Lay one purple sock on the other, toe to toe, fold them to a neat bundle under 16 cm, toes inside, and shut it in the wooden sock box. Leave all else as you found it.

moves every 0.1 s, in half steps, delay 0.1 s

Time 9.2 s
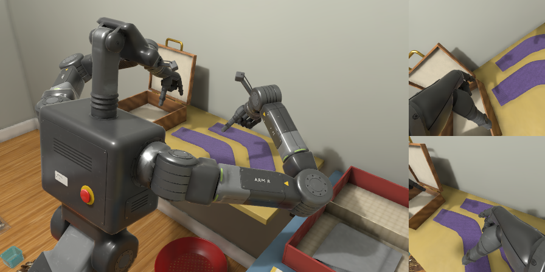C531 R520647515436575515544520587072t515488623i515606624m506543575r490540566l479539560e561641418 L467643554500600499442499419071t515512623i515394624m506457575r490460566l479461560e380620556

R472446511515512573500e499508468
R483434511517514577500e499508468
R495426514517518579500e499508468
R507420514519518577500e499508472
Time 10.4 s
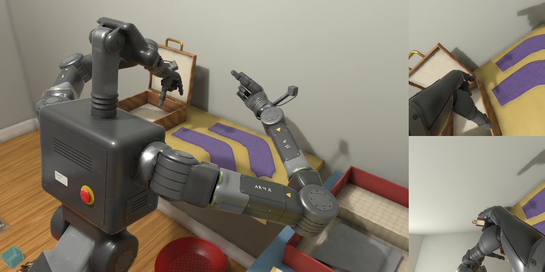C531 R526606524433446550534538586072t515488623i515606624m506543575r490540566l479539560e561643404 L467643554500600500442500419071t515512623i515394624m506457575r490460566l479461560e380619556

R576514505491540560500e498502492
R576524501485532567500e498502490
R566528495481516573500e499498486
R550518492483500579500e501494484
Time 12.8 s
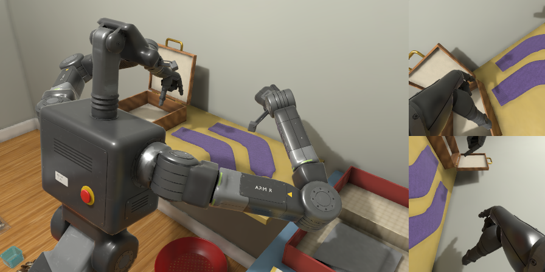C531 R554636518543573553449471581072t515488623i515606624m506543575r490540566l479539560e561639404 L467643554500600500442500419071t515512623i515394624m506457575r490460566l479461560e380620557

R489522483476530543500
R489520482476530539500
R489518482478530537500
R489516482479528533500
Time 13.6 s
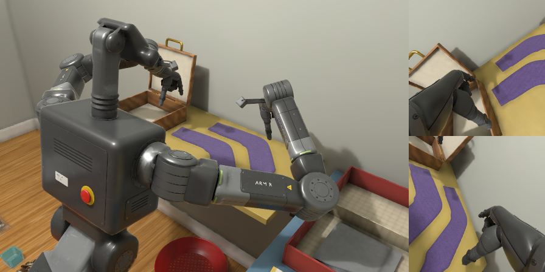C531 R550645509513598515497485599072t515488623i515606624m506543575r490540566l479539560e562638411 L467643554500600500442500419071t515512623i515394624m506457575r490460566l479461560e380620557

R495508482485520517500
R495506484485516513500
R495504486488512509500
R495502488492510508500
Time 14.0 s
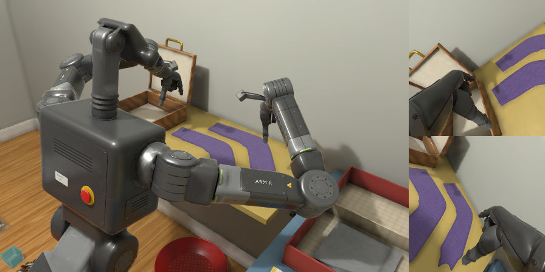C531 R548648505503600504510496599072t515488623i515606624m506543575r490540566l479539560e562637412 L467643554500600500442500419071t515512623i515394624m506457575r490460566l479461560e380620557

R496502492494508506500
hold
hold
hold
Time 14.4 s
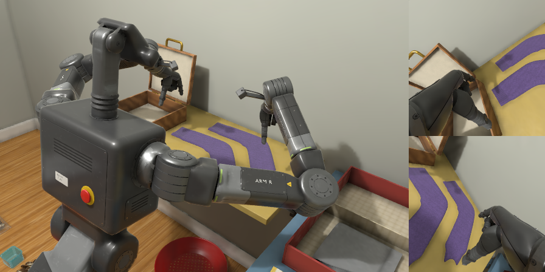C531 R548648504500600500515500599072t515488623i515606624m506543575r490540566l479539560e562636413 L467643554500600500442500419071t515512623i515394624m506457575r490460566l479461560e380620557

hold
hold
R496496498
R496494498
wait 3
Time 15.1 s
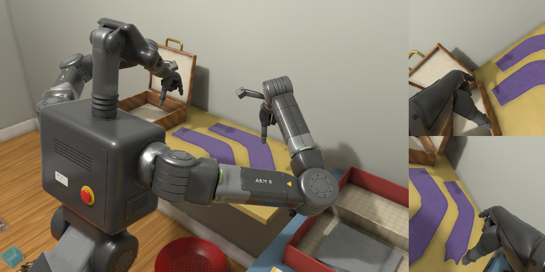C531 R548648504500600500515500599072t515488623i515606624m506543575r490540566l479539560e562636413 L467643554500600500442500419071t515512623i515394624m506457575r490460566l479461560e380620557

R498502498t500503501i500497501 L512502503502508500500t500497501i500503501
R500504498500498500500t500509502i500492502 L528506505502518500500t500491502i500508502
R500508498500496500500t500511501i500489501 L546512510504528502500t500489501i500511501
R502510498500496500500t500511500i500487500 L557514514506536502500t500489500i500513500
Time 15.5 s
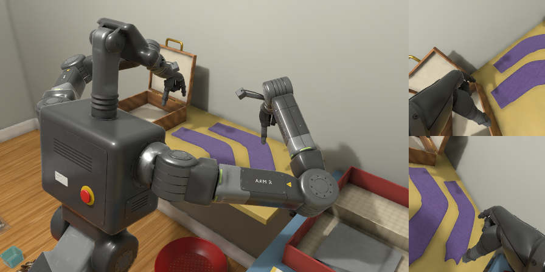C531 R548649504500600500514500599063t515494625i515600625m506543575r490540566l479539560e562637413 L470644555500600500436500423063t515506625i515400625m506457575r490460566l479461560e382620557

R500512496500496500500t500510500i500489500 L563516517506538502500t500490500i500511500
R500510496500496500500t500511500i500488500 L563516515506540502500t500489500i500512500
R500510496502494500500t500513500i500488500 L563518515506540502500t500487500i500512500
R500512496502494500500t500511500i500495500 L563518515506540500500t500489500i500505500
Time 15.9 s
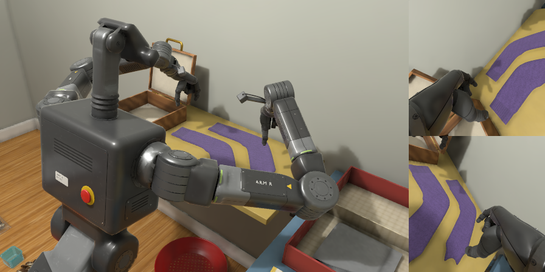C531 R548651504500600500511500599041t515507625i516584625m506543575r490540566l479539560e562638412 L483648558498600504418501443041t515493625i516416625m506457575r490460566l479461560e389623557

R500516496500494500500t500503500i500496500 L563520517506540500500t500497500i500504500
R500518496500494500500t500502500 L565524515506540500500t500498500
R500524498500494500500t500498500i500499500 L567530515506540502500t500501500i500501500e550510494
R502528496500494500500t500508499i500492499m500500498r500500498l500500499 L569536515506538502500t500492499i500508499m500500498r500500499l500500499
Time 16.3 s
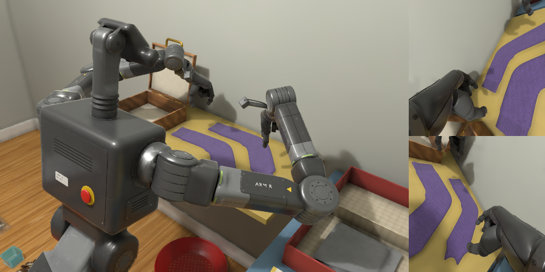C531 R549655503500600500507500600031t515514625i516578625m506543575r490540566l479539560e562639409 L496653562498600509405501468031t515486625i516422625m506457575r490460566l479461560e398626557

R502538494500492500500t500502500i500499500m500501500r500500499l500500499 L571546515506538500500t500499500i500501500m500500499r501500500l500500499
R502546494500492500500t500507499i500494499m500500499 L572556513506538500500t500493499i500506499r500500499
R502544496500494500500t500498500i500503500m500500501r500500501l500500501 L558552510504530500500t500502500i500497500m500500501r500500501l500500501
R500532498500494500500 L542540508504522500500
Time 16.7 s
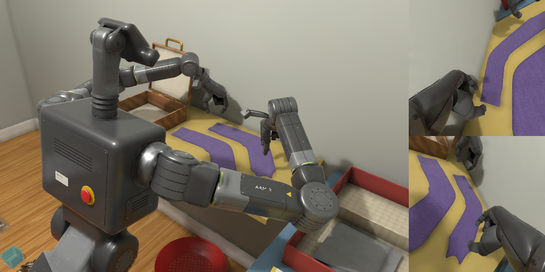C531 R550663502500600500502500600024t515519624i516574625m506544574r490540565l479539559e561642406 L511663565499599513400500493024t515481624i516427625m506457573r490460566l479461559e409629555

R500516498 L522520505
hold
hold
hold
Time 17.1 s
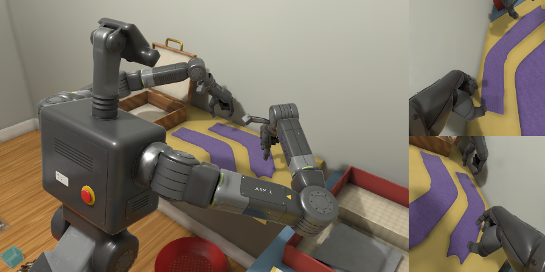C531 R550667502500600500500500600029t515516624i516577625m506543574r490540566l478539560e561643405 L515667566500599514400500500028t515484624i516423625m506457574r490460567l478461560e415632553

hold
hold
R496498500 L496496500
L494496500
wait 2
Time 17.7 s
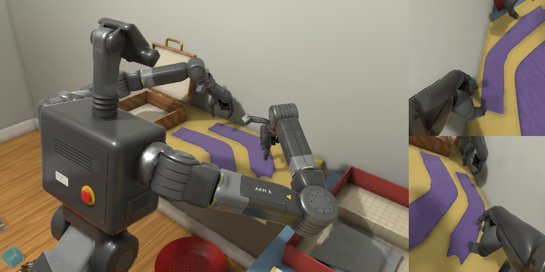C531 R550667502500600500500500600029t515516624i516577625m506543574r490540566l478539560e561643405 L515667566500599514400500500028t515484624i516423625m506457574r490460567l478461560e415632553

hold
R498506498 L498506498
R498522496 L500522496500502500500
R500536494 L500538496
R500544492500500498500 L502546496
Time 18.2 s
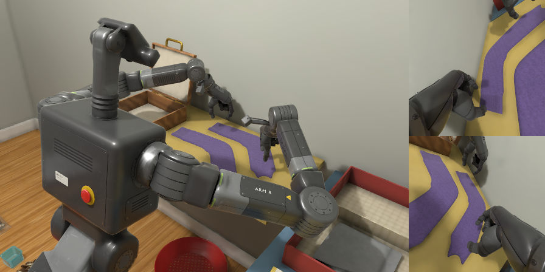C531 R550669502499600500500500600029t515516624i516577625m506543574r490540566l478539560e560644404 L515668566500599514400500500028t515484624i516423625m506457574r490460567l478461560e415633553

R498544492 L502546496
R496540492 L500542496
R498530494 L498532498
R498518498 L498518500
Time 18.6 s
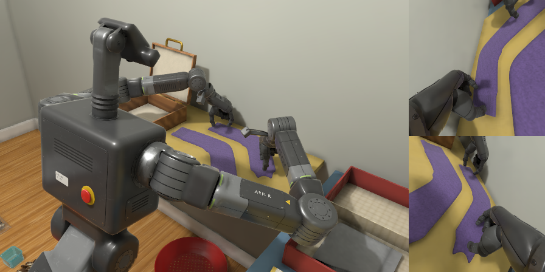C531 R550678500500600500500500600029t515516624i516577625m506543574r490540566l478539560e559647401 L516678565500599514400500501028t515484624i516423625m506457574r490460567l478461560e415638552

R498510500 L498510502
R498512500 L498510502
R498510500i499501500 L498510502
Ri499501501 Li499499501
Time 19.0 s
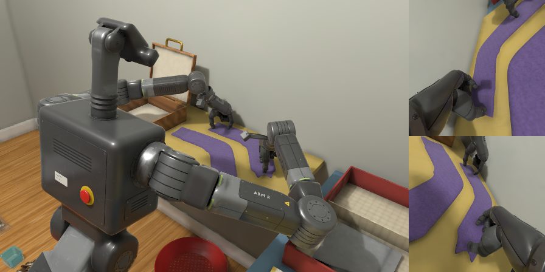C531 R550679500501600501500499600029t515516624i516577625m506543574r490540566l478539560e559647400 L516680565500599514400500501029t515484624i515423625m506457574r490460567l478461560e415639552

hold
Rt500500501
Lt500499501
Li500497500
hold
R500510500t500503500i500496500 Lt500496500i500503500
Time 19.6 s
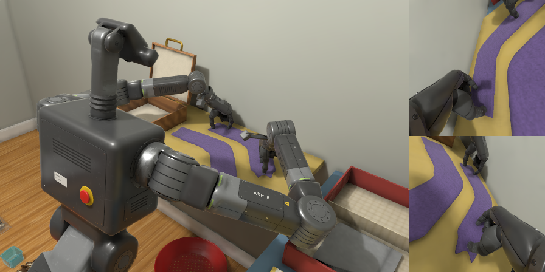C531 R550679500501600500500500600029t515516625i515577626m506543574r490540566l478539560e559647400 L516679565500599514400500501029t515484625i515423625m506457574r490460567l478461560e415639552

R500508502t500505500i500494500 L500510502t500494500i500505500
R500508504498502500500i500494500 L504510502i500505500
R500506506t500506500i500493500 L504508502498500502500t501494500i500506500
R500506506498500500500t500506500i500493500 L504508502t501494500i500506500
R500506506t501506500i500493500 L504508500t501494500i500506500
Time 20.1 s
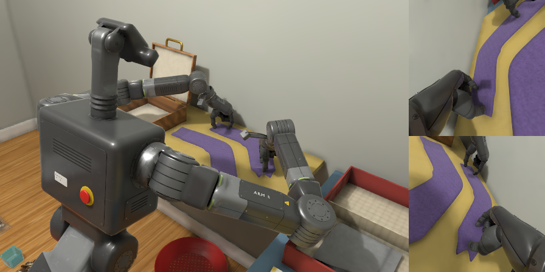C531 R550679501501600500500500600023t514519625i515572626m506543574r490540566l478539560e559648401 L517679565500599514400500501024t514481625i515427626m506457574r490460567l478461560e416639552

R500506506t500506499i500492499 L504508500t501493500i500506500
R498506506t500506499i500492499 L504506500t501493500i500506500
R498506506t500505500i500493500 L504506500t501493500i500506500
R498506506i501494500 L504508500t502493500i501506500
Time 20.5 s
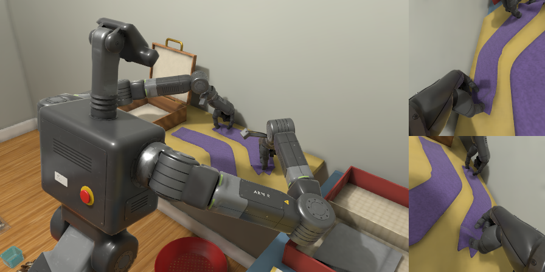C531 R550679503500600500500500600014t515526624i515565626m506543574r490540566l478539560e559648403 L519679565500599513400500501015t514476625i515433626m506457574r490460567l478461560e418639551

R498506504t501504500i501494500 L504508500t502493499i501507500
R498506504t500505500i501493500 L504506500t501492499i501507500
R498506506t500506500i501493500 L504506500t501493499i501507499
R498506506t500505500i501493499 L502508500i501507500
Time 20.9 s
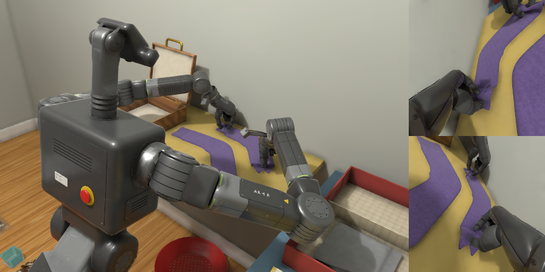C531 R550679504501600500500500600006t515530625i516559626m506543574r490540566l478539560e559648404 L520679565500599514400500501005t514468625i516440626m506457574r490460567l478461560e420639550

R498506506t500506500i501492499 L502508498t501496500i501507500
R498506506t500506500 L502508498t500496500i501507499
R498506506t500506500 L502508500t500496500i501507498
Rt500502499i500496499 L502508500t500494500
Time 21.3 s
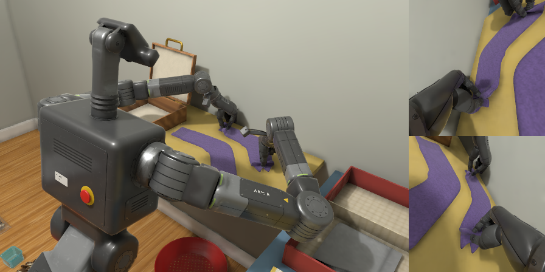C531 R550679505501600500500500600000t515534625i517552626m506543574r490540566l478539560e559649406 L521679565500599514400500501000t515464625i516447626m506457574r490460567l478461560e421639550

Lt501495498r500500499
Rt501509498 L498508500t502487496i502512496m500500498r500500497l500500498
Rt502516496i502491497m500500498r500500498l501500498 Lt503481493i504518493m500500497l501500497
Rt502522493i503485493m500500497r500500497 Lt503479493i504519492m500500497r500500497
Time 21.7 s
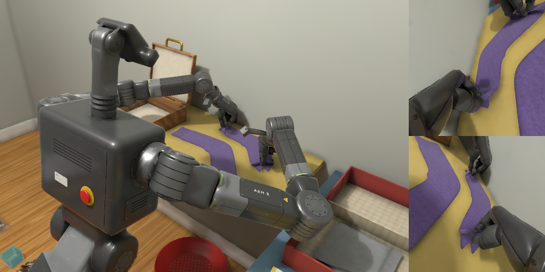C531 R550679506501600499500501600000t515534625i517550625m506543574r490540566l478539560e559649407 L522679565500599513400499501000t514464625i517449626m506457574r490460566l478461559e422639550

Rt502523492i503483492m500500497l501500497 Li504519492m500500497r500500497l501499497
Rm500500497r500500497l501500497 Lm500500497r500500497
Rm500500497r500500497 Lt503478492m500500497r500500497l501500498
R496498500m500500497r500500497l500500498 L496500500m500500497r500500497l500500498
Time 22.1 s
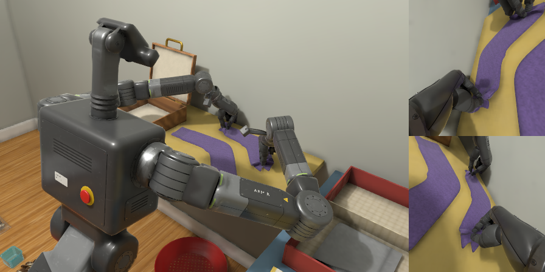C531 R551679506501600499500501600000t515537625i517552626m506543571r490540563l479539557e559649407 L522679565500599514400500501000t514465625i517450625m506456570r490460562l479460556e422639550

R496480500m500500497r500500497l500500498 L496482500m500500497l500500498
R496458502i502481492m500500497l500500498 L496460500m500500497r500499497l500500498
R494438500500500500500m500500497r500501497l500501498 L496436498m500500497l500499498
R488430495498500500500m500500497l500501498 L494430494
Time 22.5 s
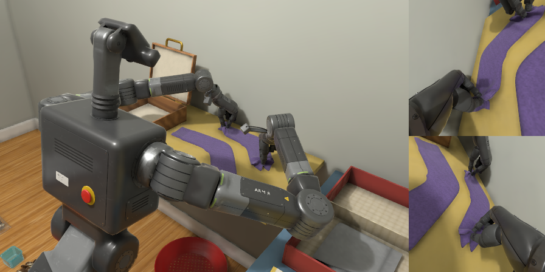C531 R551676506500600499500501600000t515537625i518552626m506544567r490540560l479539554e560648407 L522677565499599513400499501000t514465625i517450625m506456566r490460559l479460553e422637550

R479434487496498500500 L490432492502500502500m500499498r499499499l500499499
R467442481494498500500m500501498r500501499l500501499 L485444487500498504500l500499499
R455454472490498502500l500501499 L481454479500498504500r500499499
R445464468488498501500r500501499 L479464475500496506500r500498499
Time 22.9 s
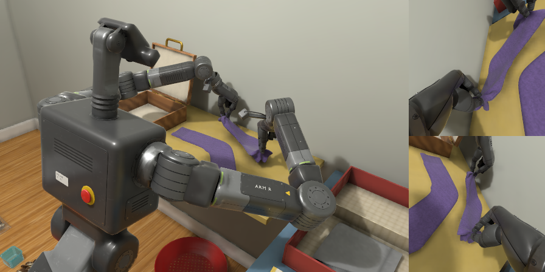C531 R547664504500600497499503600000t514538625i517552626m506544564r490541557l478540552e561643410 L521664564498599514400498500000t514465625i517450625m506456563r490459557l478459552e421631551

R438472463488496501500r499501499l500501499 L477470473500496506500e492476504
R441478465488496499500 L477478475500496506500
R451482470490496500500r499501499 L479482479
R465488478492498500500r500501499 L485488485500498504500
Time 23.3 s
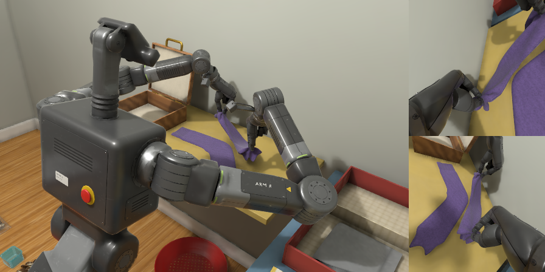C531 R536658497500599489497511599000t514538625i517552626m506545563r490542556l478542551e561640411 L516658559494599514400495498000t514465625i517450625m506455563r490457556l478458551e419626552

R480492489
hold
hold
hold
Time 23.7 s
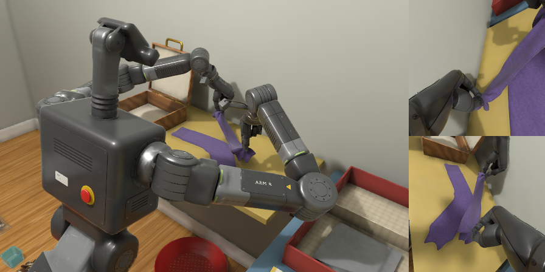C531 R532656494500599486497514599000t514538625i517552626m506545563r490543556l478542551e562639412 L515656557492599514400493497000t514465625i517450625m506455563r490457556l478458551e419625552

hold
hold
hold
hold
hold
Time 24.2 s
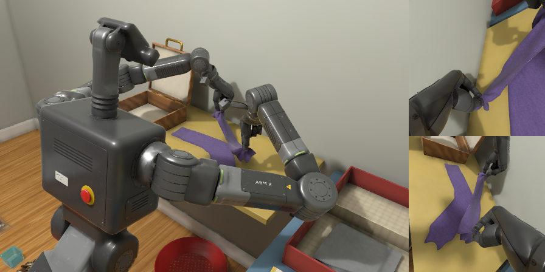C531 R532656494500599486496514599000t514538625i517552626m506545563r490543556l478542551e562639412 L515656557492599514400493497000t514465625i517450625m506455563r490457556l478458551e419625552

hold
hold
hold
hold
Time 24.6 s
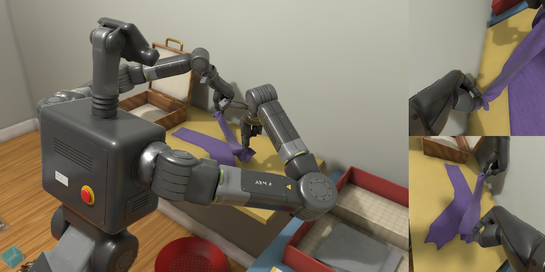C531 R532656494500599486496514599000t514538625i517552626m506545563r490543556l478542551e562639412 L515656557492599514400493497000t514465625i517450625m506455563r490457556l478458551e419625552

hold
hold
hold
hold
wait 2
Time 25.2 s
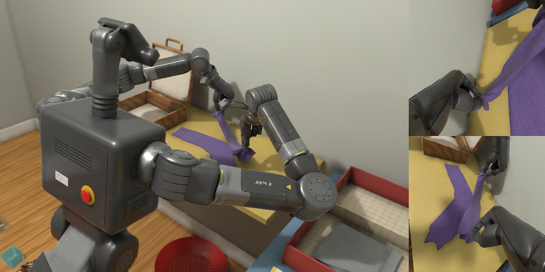C531 R532656494500599486496514599000t514538625i517552626m506545563r490543556l478542551e562639412 L515656557492599514400493497000t514465625i517450625m506455563r490457556l478458551e419625552

hold
hold
hold
hold
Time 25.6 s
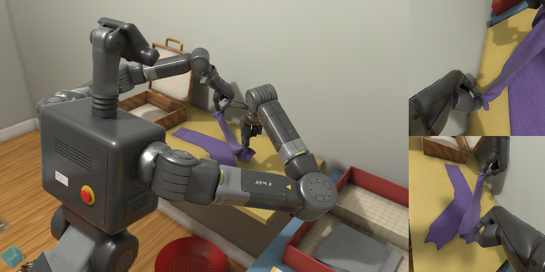C531 R532656494500599486496514599000t514538625i517552626m506545563r490543556l478542551e562639412 L515656557492599514400493497000t514465625i517450625m506455563r490457556l478458551e419625552

hold
hold
hold
hold
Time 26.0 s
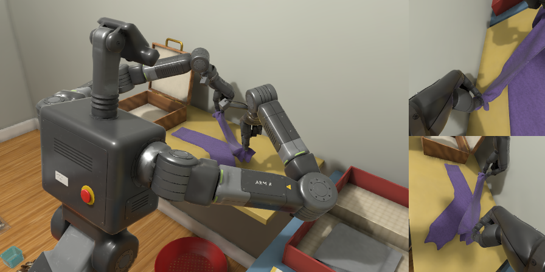C531 R532656494500599486496514599000t514538625i517552626m506545563r490543556l478542551e562639412 L515656557492599514400493497000t514465625i517450625m506455563r490457556l478458551e419625552

hold
hold
hold
hold
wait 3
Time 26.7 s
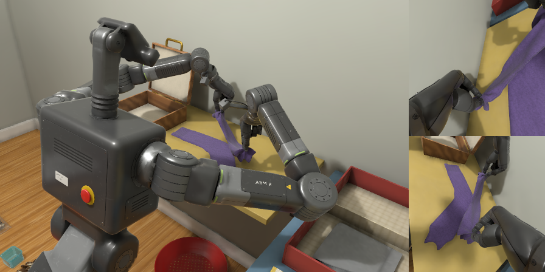C531 R532656494500599486496514599000t514538625i517552626m506545563r490543556l478542551e562639412 L515656557492599514400493497000t514465625i517450625m506455563r490457556l478458551e419625552

hold
hold
R484512493492500500500 L490512494500500502500
R471528485484500499500 L484528489502500506500
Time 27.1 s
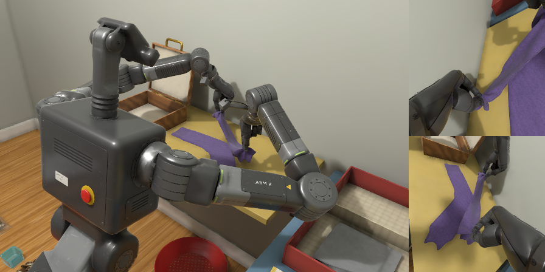C531 R532656494500599486496514599000t514538625i517552626m506545563r490543556l478542551e562639412 L515656557492599514400493497000t514465625i517450625m506455563r490457556l478458551e419625552

R461540480480498499500 L479540487502500510500
R459544478480500499500 L478542489500500510500
R459542478484500499500 L478540489500500508500
R463540480 L478536489
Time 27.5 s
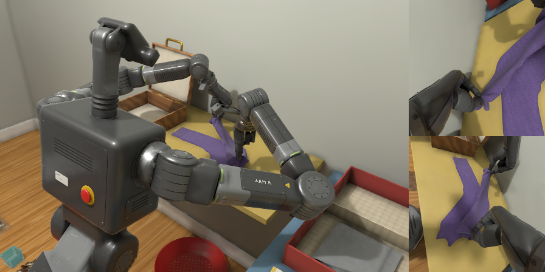C531 R526663490501597474496526597000t514538625i517552626m506545563r490543556l478542551e561641416 L512663555487598514401487497000t514465625i517450625m506455563r490457556l478458551e418628552

R467536483 L480530489
R471534483504500500500 L480526489500500498500
R477528485512500501500 L484522491500500494500
R483524487520500501500 L486520493498500490500
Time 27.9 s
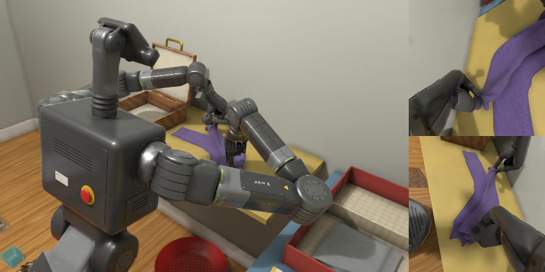C531 R519671486501596472496528596000t514538625i517552626m506545563r490543556l478542551e560645415 L508670553486598514401486497000t514465625i517450625m506455563r490457556l478458551e414632553

R486518489528500501500 L490514496499500486500
R490514490532500501500 L492510498501500484500
R494512492528500501500 L492506498501500486500
R496508494520500501500 L494502498501500488500
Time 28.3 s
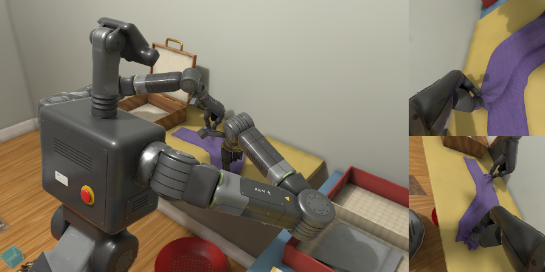C531 R517676485500599488496512599000t514538625i517552626m506545563r490543556l478542551e559647403 L507674552494599514400494497000t514465625i517450625m506455563r490457556l478458551e409636554

R496504498512500501500 L496500500
hold
R498498500
hold
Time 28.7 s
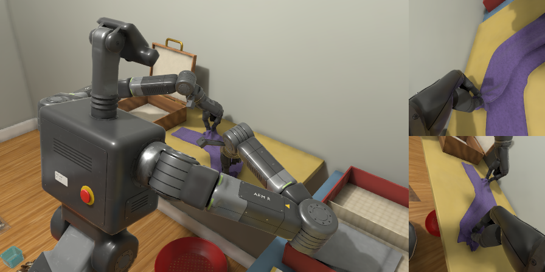C531 R516677484500600498496502600000t514538625i517552626m506545563r490543556l478542551e558647396 L506674552499599514400500497000t514465625i517450625m506455563r490457556l478458551e406638554

hold
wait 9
R498498500504500500500t503519493i502482492
R498498502506500500500t503510496i501491496m500500502r500499502l500499501
R498496502508500500500t501492500i497510500m500499507r500498506l501498505
